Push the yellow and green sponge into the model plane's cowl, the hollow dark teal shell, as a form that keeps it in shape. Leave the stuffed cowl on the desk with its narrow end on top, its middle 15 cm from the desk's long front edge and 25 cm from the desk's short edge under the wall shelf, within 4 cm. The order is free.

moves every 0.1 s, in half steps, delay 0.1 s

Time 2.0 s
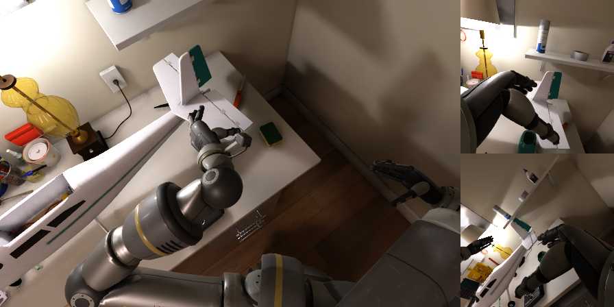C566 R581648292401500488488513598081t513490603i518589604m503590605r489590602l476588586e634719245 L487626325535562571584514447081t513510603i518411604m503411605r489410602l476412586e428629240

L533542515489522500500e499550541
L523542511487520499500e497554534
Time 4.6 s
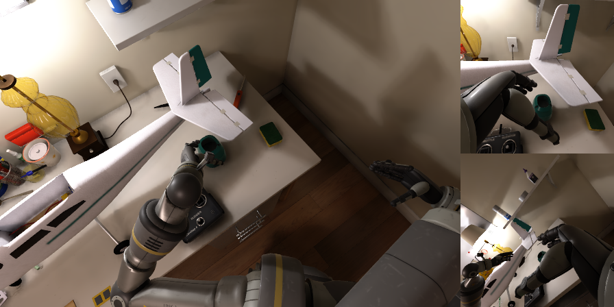C566 R581648292401500488488513598081t513490603i518589604m503590605r489590602l476588586e633719245 L473664321550576542573489433081t513510603i518411604m503411605r489410602l476412586e429671232

Lt498512493i500487493m500489494r500493497l500497498
Lt499517490i500482489m500486492r500488493l499491493
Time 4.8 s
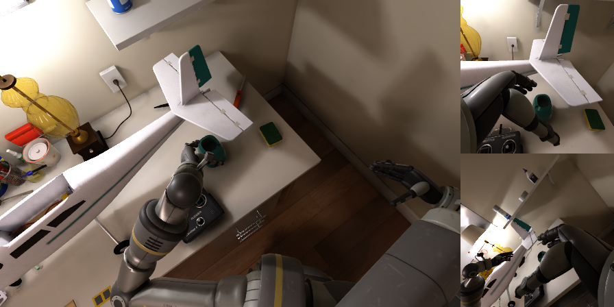C566 R581648292401500488488513598081t513490603i518589604m503590605r489590602l476588586e633719245 L473664321550576542573489433081t513512603i518410604m503410605r489410602l476412586e429671232

Lt499515488i500484488m500486490r500486491l499488490
Lt501510492i500489491r500487490l498487488
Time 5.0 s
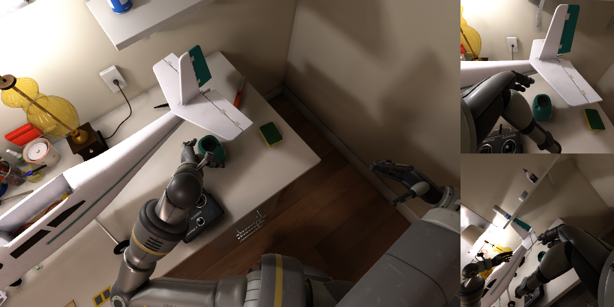C566 R581648292401500488488513598081t513490603i518589604m503590605r489590602l476588586e633719245 L473664321550576542573489433081t511525596i518399598m503399599r489401597l476407582e429671232

Lt501504495i500494494m500492494r500491493l499491491
Lr500494495
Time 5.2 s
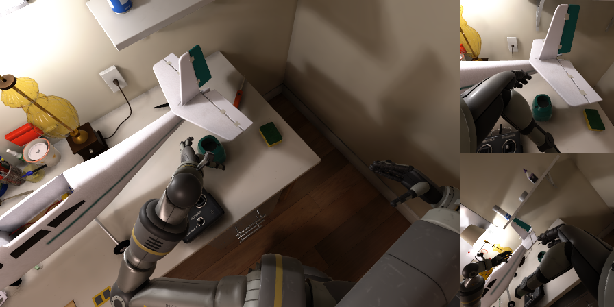C566 R581648292401500488488513598081t513490603i518589604m503590605r489590602l476588586e633719245 L473664321550576542573489432081t512530591i518393593m503394594r489395593l476401577e429671232

Li500499498m500497498l499497496
R493498504503498500500 L500502500t500499501i500503501m500501500r500501501l500499499
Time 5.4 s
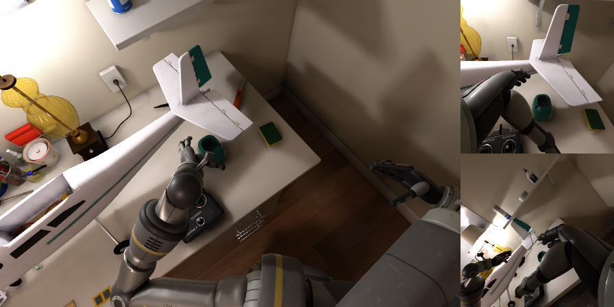C566 R581648292401500488488513598081t513490603i518589604m503590605r489590602l476588586e633719245 L473664321550576542573489432081t512531589i518390591m503390592r489390589l475397572e429671232

R480492511508496500500 L497508500t500497502i500504502m500503501
R458486523517494497500 L493516504t500499501i500501501m500501501r500501501
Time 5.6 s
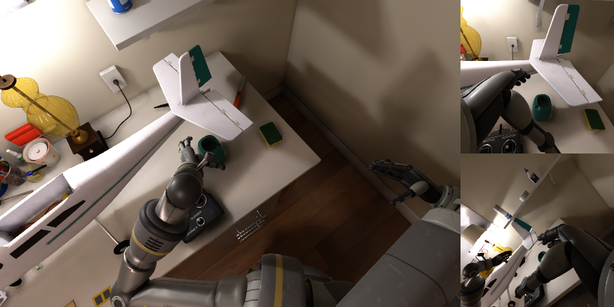C566 R581648292401500488488513598081t513490603i518589604m503590605r489590602l476588586e633719245 L473664321550576542573489433081t513531589i518391590m503390591r489389588l475396572e429671232

R431482536527492496500e485484544 L489526506503502500500t500496503i500501501m500501501r500501500
R408484542534490494500e499474547 L486534509t500491506i500504502m500503501
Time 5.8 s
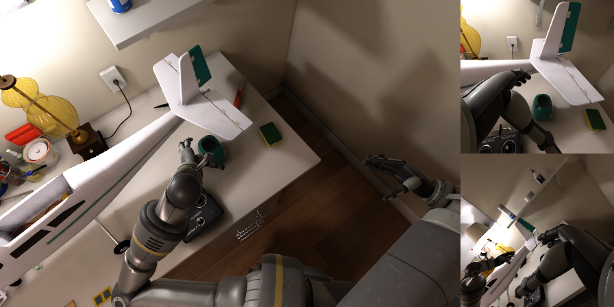C566 R577646294401502485486507599081t513490603i518589604m503590605r489590602l476588586e631718249 L473665321550576542573489432081t513529591i518393592m503391592r489391590l475396571e429672231

R396492540538490490500e496472550 L484538507503502500500t500500501i500500501m500501500e507520473
R388504533541492484500e496468550 L484540507504502499500t500503498i500498499e507518473
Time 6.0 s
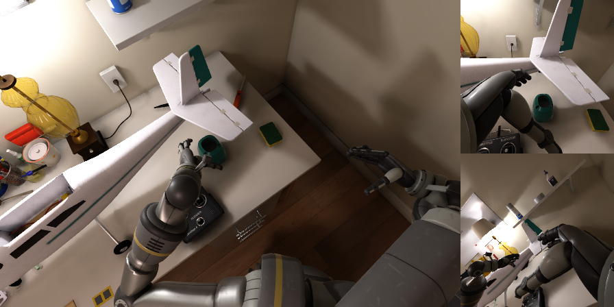C566 R565645300402508481481492598081t513490603i518589604m503590605r489590602l476588586e631716254 L471670322551575542572490432081t513524594i518395593m503393593r489391589l475396571e430675229

R386516525541494481500e495468545 L484540507504502499500m500499500
R388530519544494479500e493470541 L485538510503502500500
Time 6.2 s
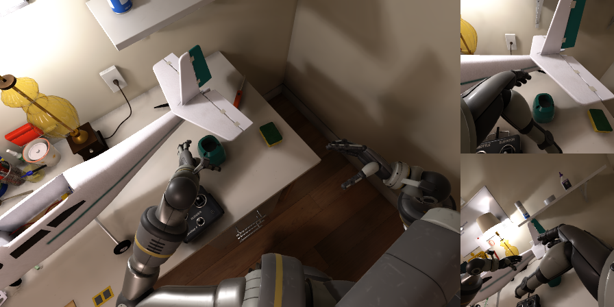C566 R552646303403517480477479595081t513490603i518589604m503590605r489590602l476588586e630713259 L469674323551574543572490431081t513527592i518393592m503392592r489391589l475396571e431676226

R391542516544494476500e496466541 L485538510503504500500
R397554513546496473500e490472535 L485538510
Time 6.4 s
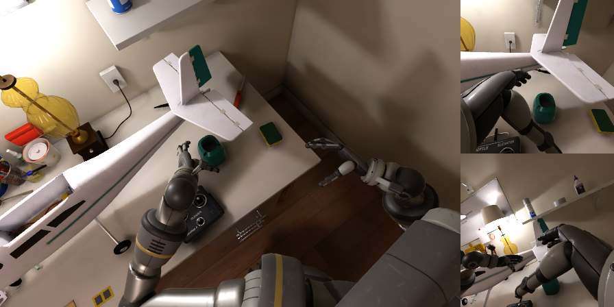C566 R544648304405525481473469591081t513490603i518589604m503590605r489590602l476588586e629709264 L468677324552574543571491430081t513528591i518392592m503392593r489391589l475396571e431678224

R404564512549496473500e495468534 L485538510504502499500
R412572512551494471500e493470533 L485538510504502499500
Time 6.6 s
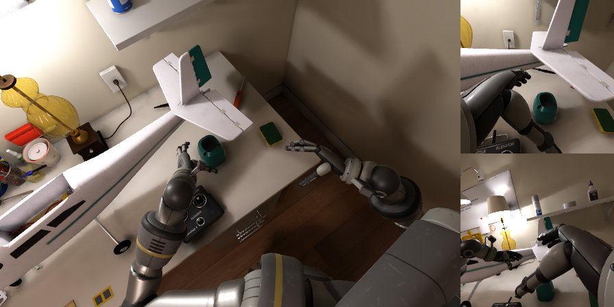C566 R530656306410540486467454582081t513490603i518589604m503590605r489590602l476588586e628706268 L466682325552573543570492429081t513529591i518392592m503392593r489391589l475396571e432680222

R424580517551494469500e489474528 L486538511504502499500
R436584519551492469500e497464531 L485538513503502500500
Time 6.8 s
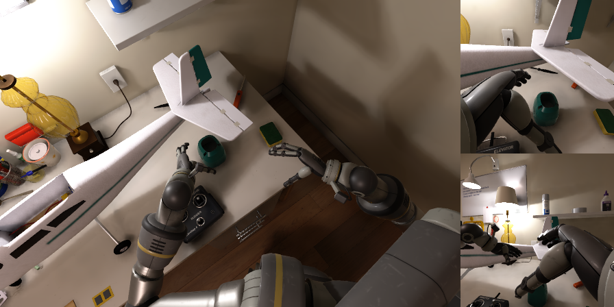C566 R521665308415552492459444572081t513490603i518589604m503590605r489590602l476588586e628703271 L464686326553572544569493428081t513529591i518392592m503392593r489391589l475396571e433682220

R448586522551490469500e507456532 L483538514503504500500
R463586526552490467500e513442538 L485538516504504499500
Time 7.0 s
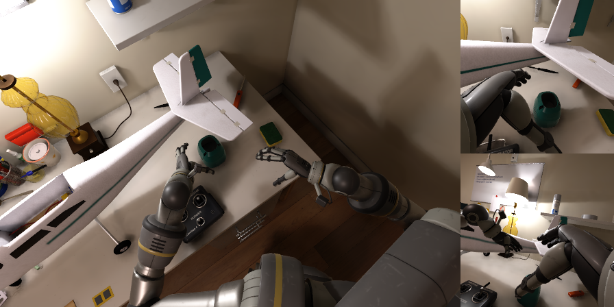C566 R515674310422562501450436559081t513490603i518589604m503590605r489590602l476588586e627699274 L463690328554572544569493428081t513529591i518392592m503392593r489391589l475396571e434683219

R475586531551488469500e512440537 L485536516504502499500
R486584537551486469500e510434538 L485534516503502500500
